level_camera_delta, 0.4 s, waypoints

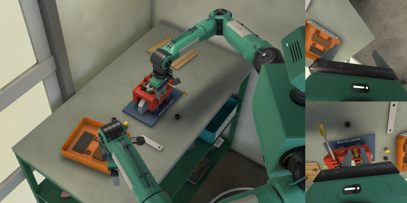R 36 1278 1189, 0 100 0, -58 0 -81, 28. L -128 1213 761, 0 100 0, 3 0 -100, 110. Base. Camera 1415, 0 74 67, 100 0 0

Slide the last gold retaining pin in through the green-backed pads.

R510471501 L500500500500500500500 B500500500
